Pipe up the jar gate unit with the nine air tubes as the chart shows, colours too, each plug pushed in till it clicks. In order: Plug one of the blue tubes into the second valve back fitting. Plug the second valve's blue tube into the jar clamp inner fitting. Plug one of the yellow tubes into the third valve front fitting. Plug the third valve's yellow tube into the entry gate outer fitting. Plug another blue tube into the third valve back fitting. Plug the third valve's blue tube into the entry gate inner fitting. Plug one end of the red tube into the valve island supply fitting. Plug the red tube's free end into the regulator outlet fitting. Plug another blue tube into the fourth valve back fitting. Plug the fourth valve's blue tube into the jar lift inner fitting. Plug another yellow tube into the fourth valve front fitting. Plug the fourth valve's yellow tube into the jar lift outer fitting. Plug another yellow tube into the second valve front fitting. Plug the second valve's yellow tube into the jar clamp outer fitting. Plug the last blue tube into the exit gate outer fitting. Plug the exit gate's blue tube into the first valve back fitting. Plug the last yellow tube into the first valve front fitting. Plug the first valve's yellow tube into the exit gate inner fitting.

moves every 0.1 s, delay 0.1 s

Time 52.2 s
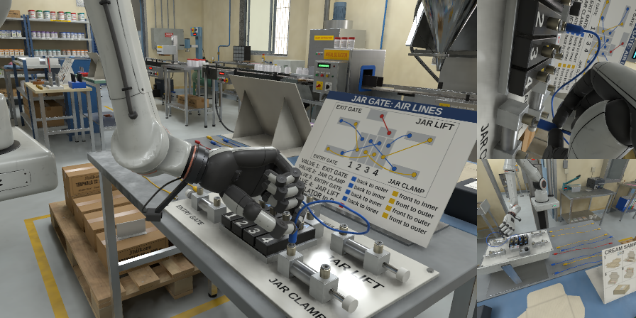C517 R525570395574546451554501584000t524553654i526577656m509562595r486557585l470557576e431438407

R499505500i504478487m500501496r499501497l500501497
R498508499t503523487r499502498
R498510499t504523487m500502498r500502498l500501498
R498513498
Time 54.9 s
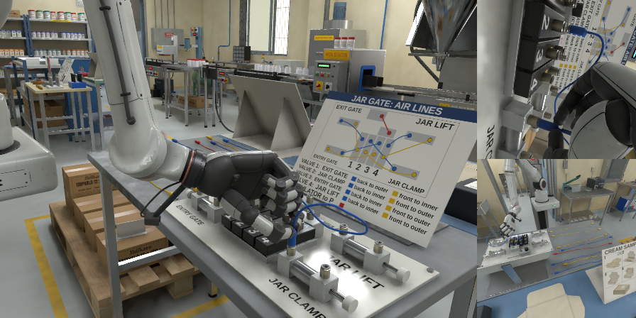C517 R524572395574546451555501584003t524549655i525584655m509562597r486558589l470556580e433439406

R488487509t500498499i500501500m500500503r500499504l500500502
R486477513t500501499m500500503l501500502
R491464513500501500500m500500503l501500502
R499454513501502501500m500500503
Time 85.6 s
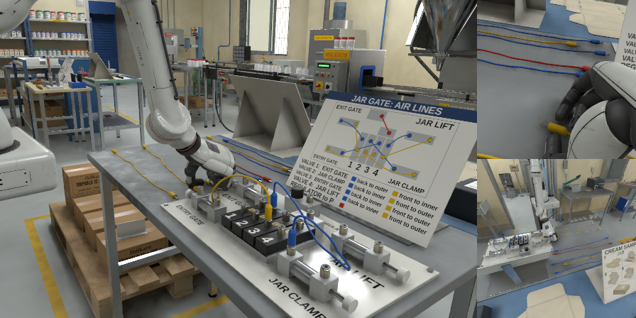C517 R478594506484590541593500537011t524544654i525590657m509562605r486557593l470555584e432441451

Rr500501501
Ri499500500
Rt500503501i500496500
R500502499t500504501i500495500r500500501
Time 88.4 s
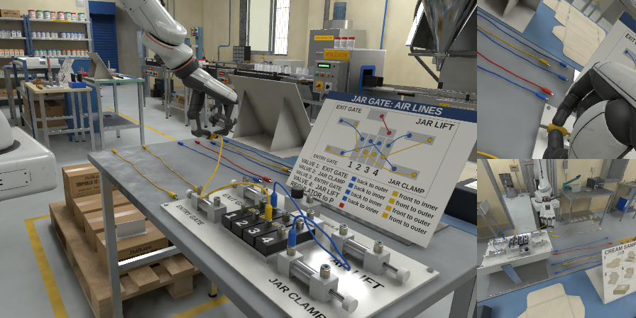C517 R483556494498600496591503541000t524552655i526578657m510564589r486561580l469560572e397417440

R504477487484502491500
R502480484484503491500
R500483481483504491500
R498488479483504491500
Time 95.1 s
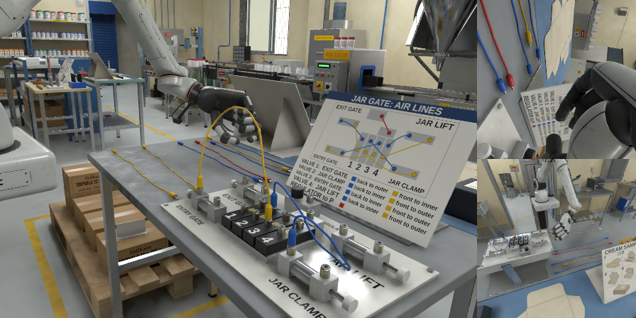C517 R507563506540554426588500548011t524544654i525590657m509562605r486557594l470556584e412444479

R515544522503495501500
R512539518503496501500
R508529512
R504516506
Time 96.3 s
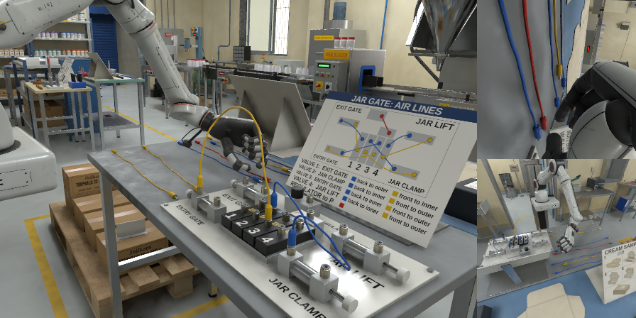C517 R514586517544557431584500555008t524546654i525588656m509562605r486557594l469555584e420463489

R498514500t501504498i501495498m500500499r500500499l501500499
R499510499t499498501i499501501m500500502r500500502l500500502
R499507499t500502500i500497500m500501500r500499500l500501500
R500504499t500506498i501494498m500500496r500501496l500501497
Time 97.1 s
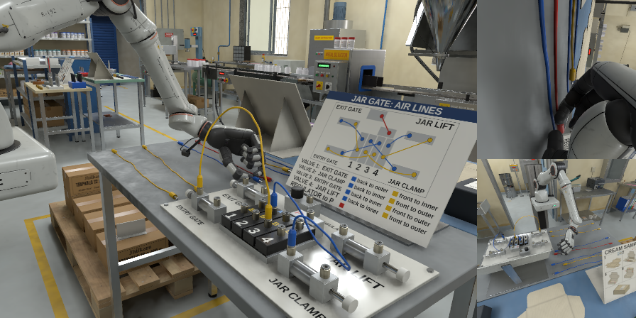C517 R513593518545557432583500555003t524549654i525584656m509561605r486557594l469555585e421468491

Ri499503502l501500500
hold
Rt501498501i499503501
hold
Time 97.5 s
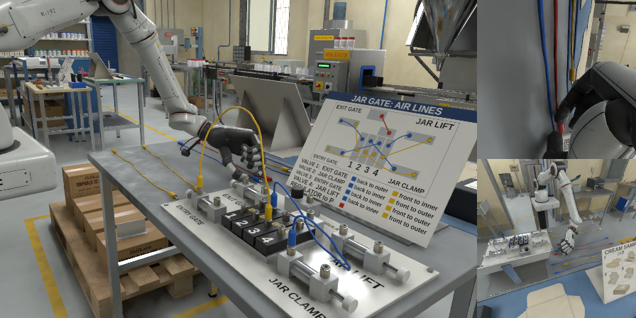C517 R513593518545558432583500555005t523547654i525586657m509562605r486557594l470556585e421468491

Rt501505500i500496500
R500501498
Ri501495500
R499501497t501503500i501494500
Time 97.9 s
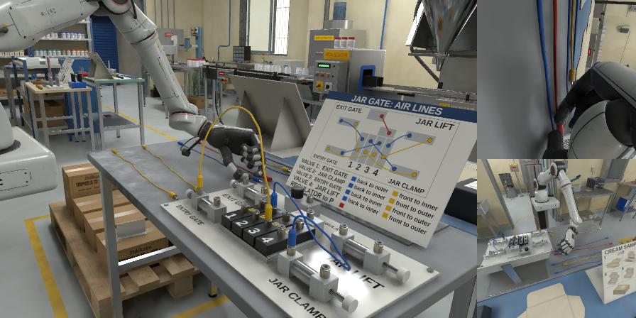C517 R513592518545558432583500556001t524551654i525584657m509562605r486557594l470556585e421468491

hold
Rt500503500i500494499
Rt500503500i501494499
Rt500503500i501494499
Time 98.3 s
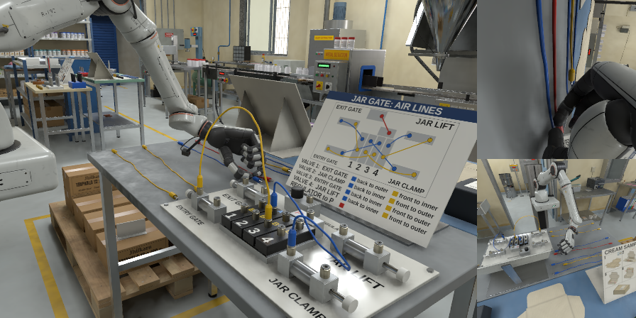C517 R513592518545557432583500555000t524554655i526580657m509561605r486557594l470556585e421468491

Rt500504500i501494500
R494499497t500504500i501495499
R488495496t500504500i501494499
R482495496t500505500i500498499
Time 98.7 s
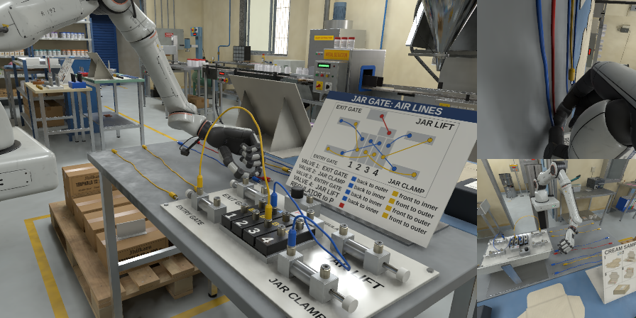C517 R512592518545558432583500555000t524557655i527576658m509561605r486557594l470556585e421467491

R478497497t500502498i500497498
R479500497t501508495i502491494m500500497r500500497l500500498
R484501497t502513492i503485491m500499495r500500496l501500496
R491504498t502516491i503483490r500500496
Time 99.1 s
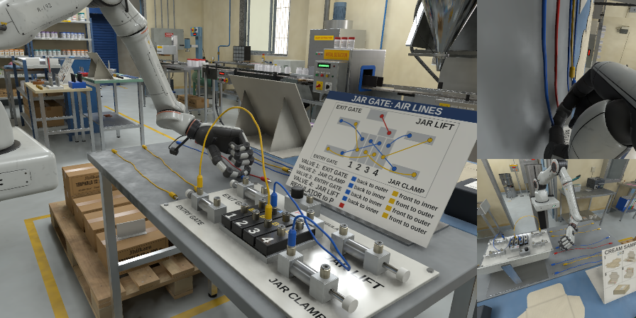C517 R503591517546557432583500556000t525558655i527575657m509562604r486557592l470556583e417464492

R497505499m500500495r500500496l501501496
Rm500500495r500500496l501501496
Rm500500496r500501496
Rm500500496r500501496l500501497
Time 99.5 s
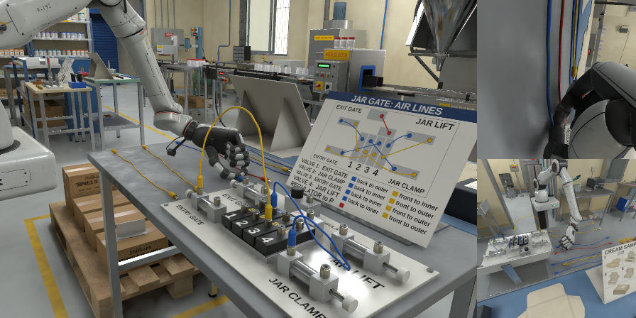C517 R502592517545557432583500555000t525558655i528574657m509561597r486557587l470557578e416464492

Rm500500496r500501496l500501497
Rm500500496
Rt501511494i501489493m499500500r499500500l501499500
R499502498t500498498i499502497m500500507r500498504l501498505
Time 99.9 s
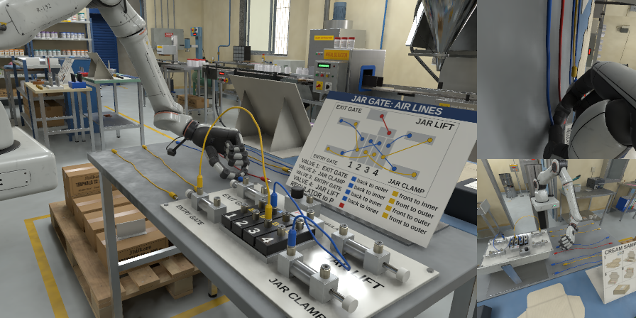C517 R502592517545557432583500555000t525558655i528574657m509561592r486558583l470558575e416464492

Rt499488500i498513499m500499510r500499509l500499505
R500500499t500486501i498515500m500500505l500499504
R500497499t500486501i498515501m500500503l500499502
R500494499t501490501m500500503r500500503l500500502
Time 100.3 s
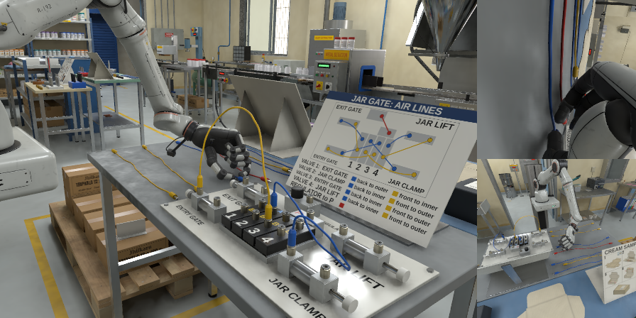C517 R501592517545557432583500555007t524546655i525588656m509560601r486556591l470556580e416464492

R501486498t500497500i500501500m500500503r500501502l500500503
R501478497t500502500i500497500m500502503
R505479492l501500502
R510487487500501500500
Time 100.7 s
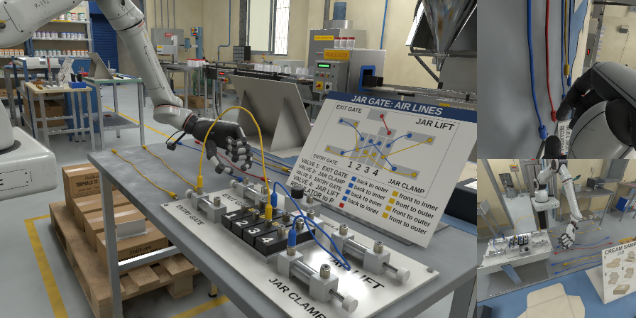C517 R502585516546557432583500556012t524542655i525590656m509562605r486557594l470555584e415458489

R509494489t500501500
R503497496l500500501
hold
hold
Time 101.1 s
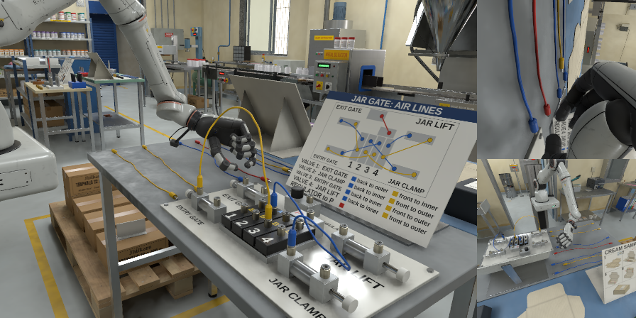C517 R505584513545557431584500555011t525544655i525590656m509562605r486557594l470555584e416457488

R501507496500498500500
R503514493500495500500
R502517493
R501514497
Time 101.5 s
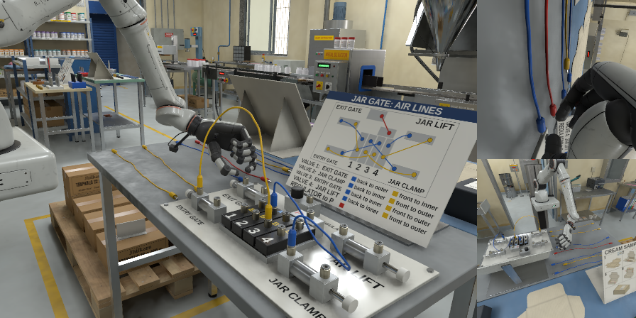C517 R505588511547557433581501558011t525544655i525590656m509562605r486557594l470555585e417458488

R500510499
R500507499
R499505499
R499503499
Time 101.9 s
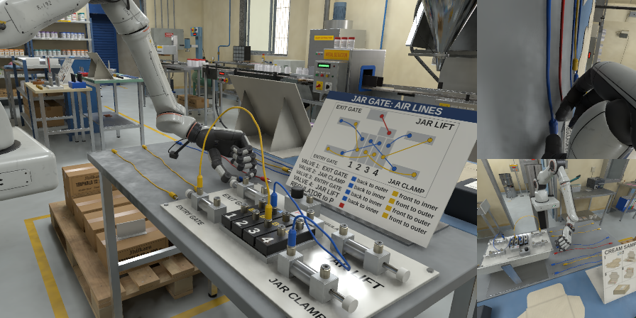C517 R506592511548557433581501558011t524544654i525590656m509562605r486557594l470555585e419462489

R500501499
R500501499
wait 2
Rt501504500i500496500
hold
Rt501504500i500495500
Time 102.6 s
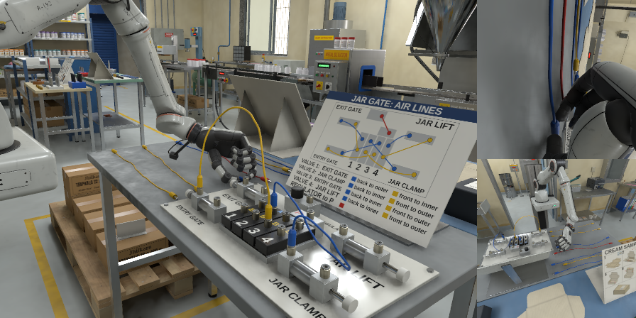C517 R506593511548557434581500558009t523545654i525589656m509562605r486557594l470555585e419462489

R499501498499500500500t501503500i501495500
Ri501495500
Rt501503500i501495500
R499501498500500500500t501503500i501495500
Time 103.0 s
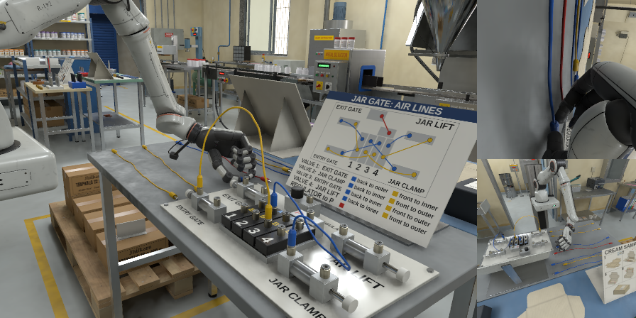C517 R506592512548557433581500558004t524548654i525585657m509562605r486557594l470555585e419462490

Rt500503500i500494500
Rt500503500i500494500
Rt500499500i500499499
Rt502507496i502492495m500500498r499500498l500500498
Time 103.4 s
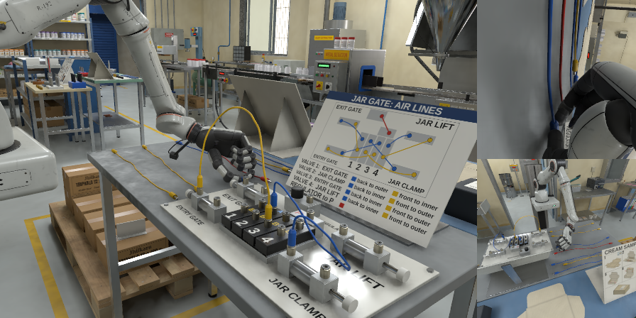C517 R506592512548557433581500559000t524551655i525581658m509562605r486557594l470555585e419462490

Rt502516492i503484490m500499495r499500496l501500496
Rt503522488i504478487r500500496
Rt503521489i504479488m500500495r500500496l501501496
R499499498t504522489m500500495r500500496l501501496
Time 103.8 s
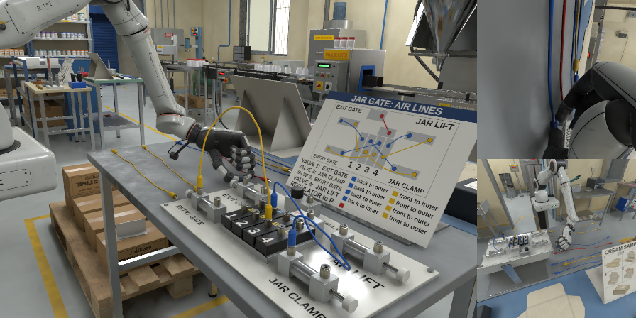C517 R506592511548557433581500558000t524552654i527580656m509561600r486557590l470556581e419462490

R499496497i503478487m500500496r500501496
R500485497m500500496r500501496l500501497
R501471497499502500500t504520489i503480487m500500496r500501496l500501497
R501460496498505501500t503516491i503483490m500500496r500501496l500501497
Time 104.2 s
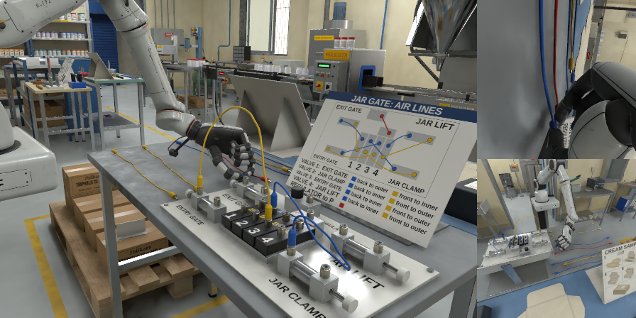C517 R506588511548557433581500558000t524552654i526580657m509562594r486558585l470557576e418460488

R501452495496507503500t503514493i503485492m500501496r500501496l500501497
R502448493495510505500t503516491i501483490r499501497
R504447489495512508500t503518490i498482488m500502498r499502498l500501498
R506453483496513511500t504521489i501479487
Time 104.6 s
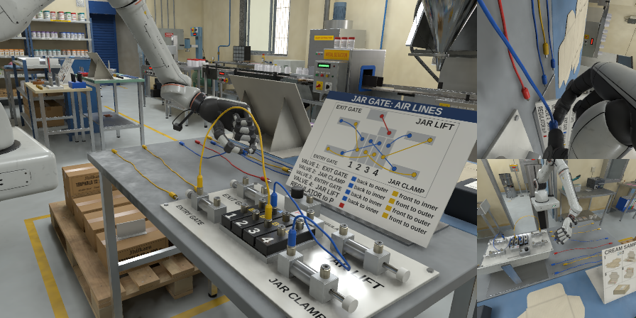C517 R506567508537555425587508548000t524552654i528580657m509563590r486559580l469559573e415449483

R509462476497514513500t505522488i503478486r500502499
R509472473499513514500t505522488
R509480472500511515500i504479486
R510486471501510516500
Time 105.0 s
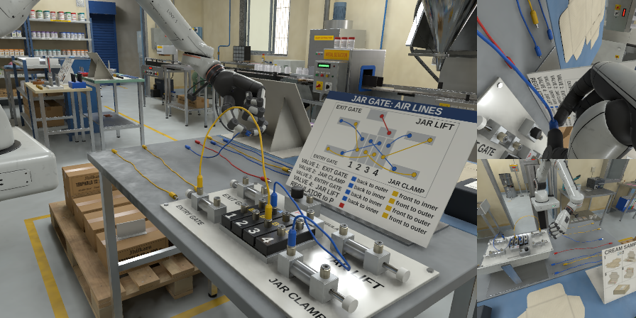C517 R508553498511557419591526531000t525552655i526580657m509564589r486561579l469559572e416443475

R510491471502509516500
R509494472503508516500
R509496471504508517500
R509498472506507516500
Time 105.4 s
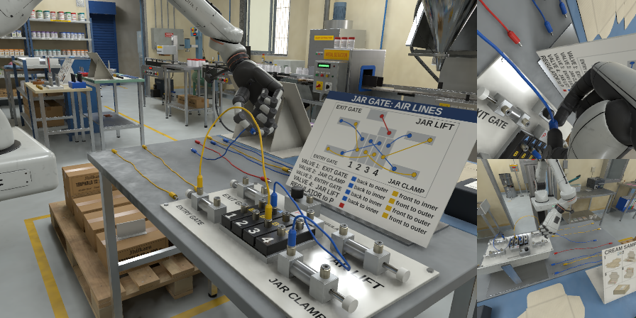C517 R510550486486560421585548521000t525552655i526580657m509564589r486561579l469559572e422442468

R509499472508505516500
R509498472509504515500
R509498472511504514500
R508498473512503514500
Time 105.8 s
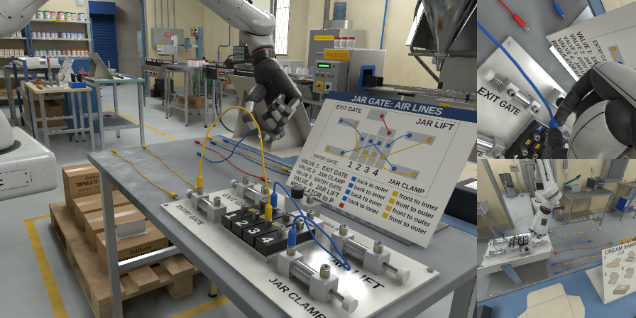C517 R513550474466563430573564522000t525552655i526580657m509564589r486561579l469559572e430445461

R508498473513502513500
R507498473514502512500
R507498473515502510500
R507498473515501509500
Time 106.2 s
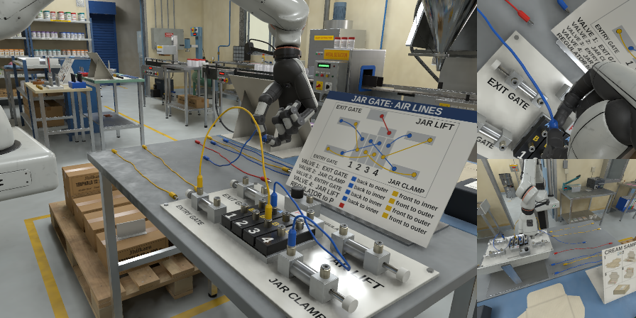C517 R515549464451568445561572535000t525552655i526580657m509564589r486561579l469559572e437447450

R507499473516500508500
R507499473517500507500
R507498473518500505500
R506498472518500504500
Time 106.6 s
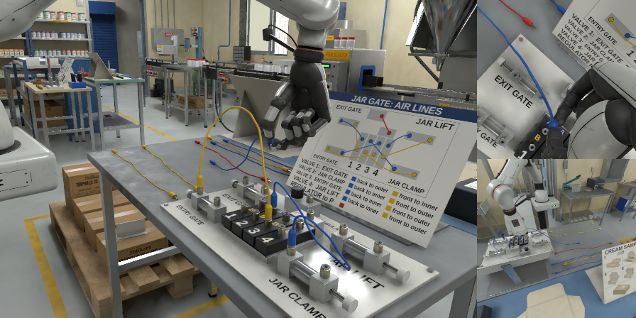C517 R518549453444574463552567553000t525552655i526580657m509564589r486561579l469559572e442449439

R506498472518500503500
R506498472518501501500
R506498472518501499500
R506500471518501498500
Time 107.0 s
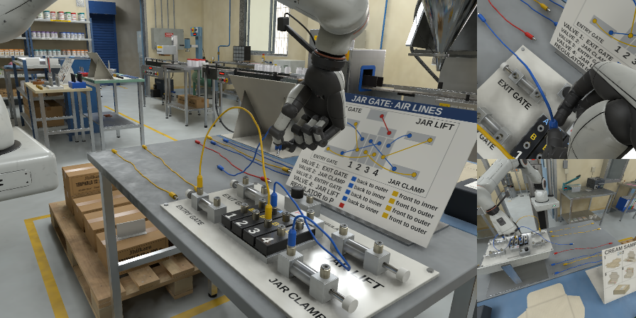C517 R521549442442580484551551569000t525552655i526580657m509564589r486561579l469559572e446451427

R507501470518501497500t502523487i504479488
R506504470518502496500
R506509470518502496500
R504519475518502496500
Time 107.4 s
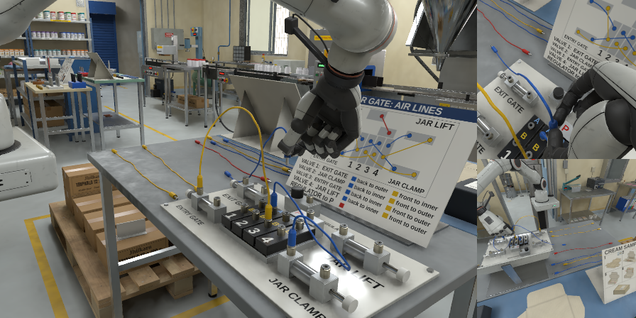C517 R524551431447584507554527580000t524552655i527580657m509564589r486561579l469559572e447455414

R502529484517501496500
R499533495515500497500
R497530504512499498500
R496521506507499499500
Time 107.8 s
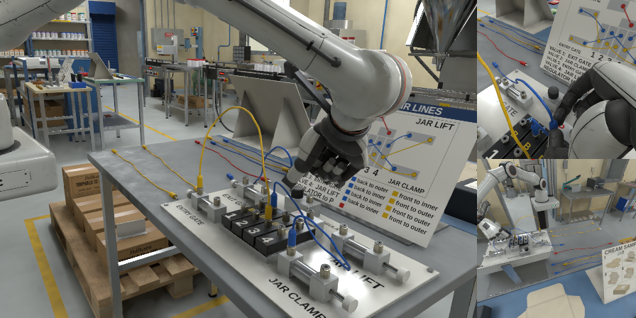C517 R526563426452583528555504583000t523553654i527580658m509564589r486561579l469559572e451466404

hold
hold
R499498500t505520488i503480487
Rt505516491i502484490m500501498r499501499l500501499
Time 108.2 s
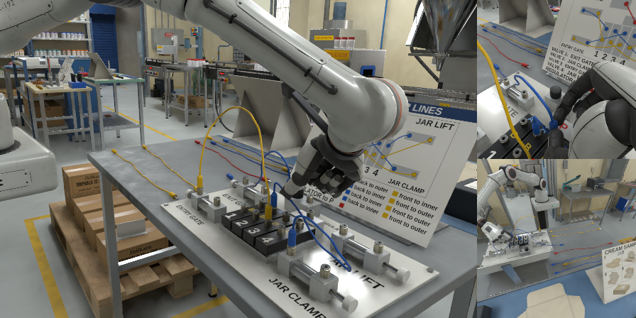C517 R525567428452582531555500584000t523553654i527580657m509564589r486561579l469559572e453470402

Rt504512493i502488493m500501497r499502498
Rt503510495i502491495m500501499
Ri500491495m500500501r500500499
R498501500r500499501l501499501
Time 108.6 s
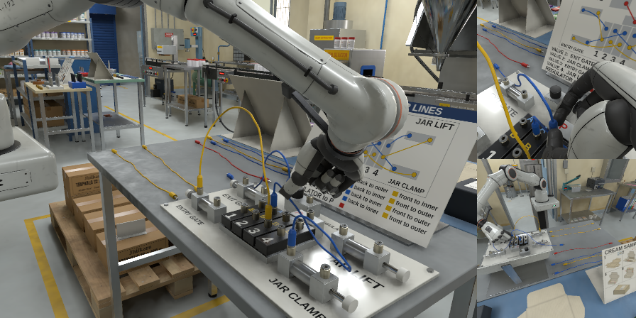C517 R525567428452582531555500584000t525552655i527580657m509565587r485562578l468560571e453470402

R497509501500500502500
R496517501500500504500
R497516501
R498510500
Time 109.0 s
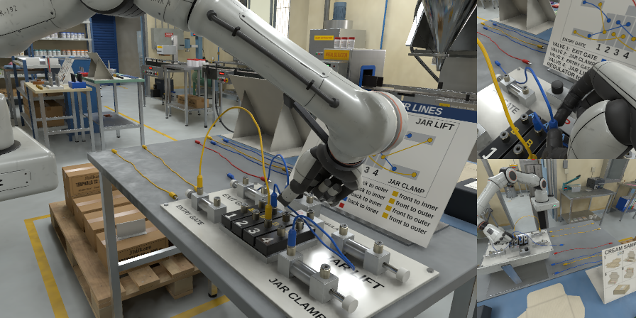C517 R524572428449580531555502584000t525552655i526579657m509565588r486561579l469559572e454474402

R498505500t502512494i502490495m500499501
R498504500t501511494i501491495
R499504500
R499503500t500511495i502489494
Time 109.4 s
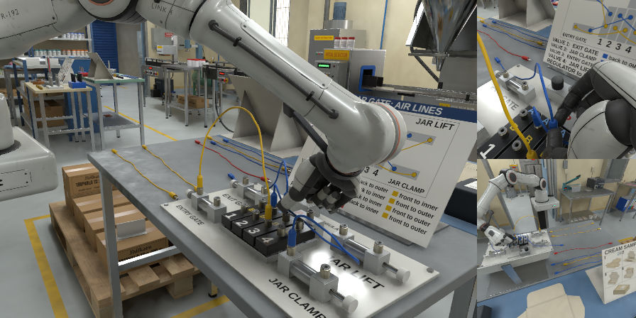C517 R524575428449580531555502584000t525552655i526580657m509564589r486561579l469559572e455476402

hold
hold
hold
hold
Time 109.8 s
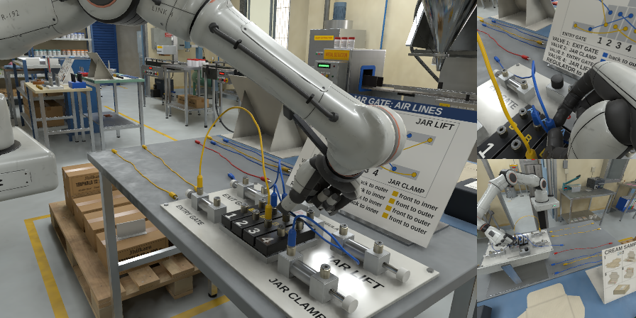C517 R524575428449580531555502584000t525552654i526579657m509564589r486561579l469559572e455477402

hold
R497499501
hold
hold
hold
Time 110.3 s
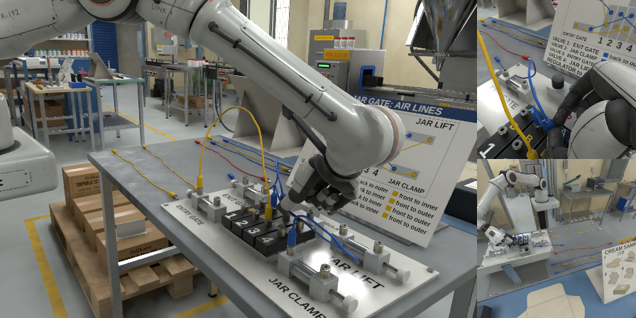C517 R524575428449580531555502584000t525553654i526579657m509564589r486561579l469559572e455476402

hold
hold
R499502500
R499505499
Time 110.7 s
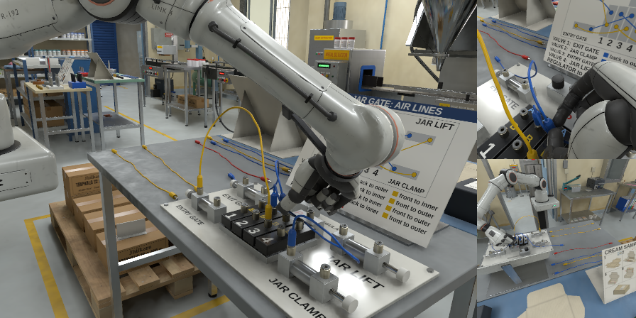C517 R524575428449580531555502584000t525553654i526579657m509564589r486561579l469559572e455476402

R499508499t501512495i502488494
R498511499500500500500t501514493i503486492
R498512499t501516492i503484491
R497513500t501519491i504482490
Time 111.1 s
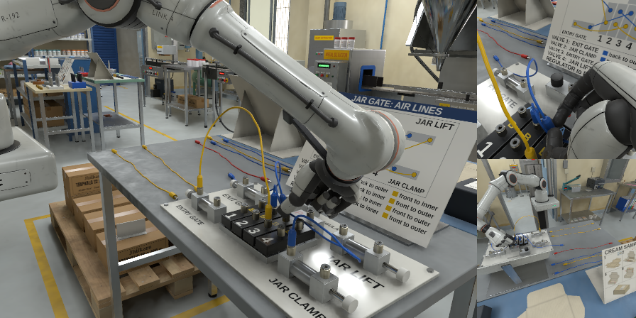C517 R525577428449580532555502584000t526552654i526579656m509564589r486561579l469559572e455478402

Rt501521489i504480488
R496509500t501523488i505478487
Rt501518491i503484491
R497504502t501518491i503484492
